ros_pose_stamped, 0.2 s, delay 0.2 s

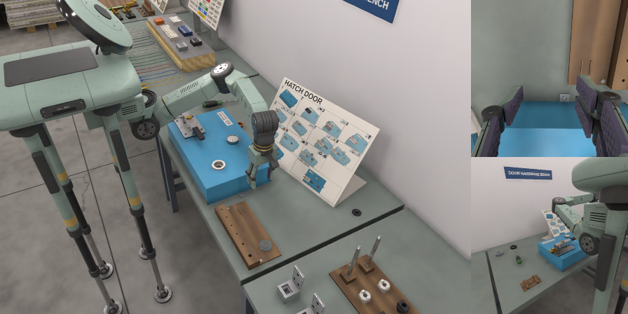R 515 -419 139, 0 0 -100, -100 0 0, 62. Base. Camera 31 -1176 1042, 34 66 -67, 89 -45 0
pose: {position: {x: 0.5146, y: -0.4185, z: 0.1387}, orientation: {x: -0.708, y: 0.707, z: 0.002, w: 0.000}}
gripper: {position: 0.0619}
base: {forward: 0.0000, left: 0.0000, turn_left: 0.000}

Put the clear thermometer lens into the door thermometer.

pose: {position: {x: 0.4739, y: -0.5126, z: 0.1004}, orientation: {x: -0.707, y: 0.707, z: 0.000, w: 0.000}}
base: {forward: -0.0001, left: 0.0001, turn_left: 0.000}
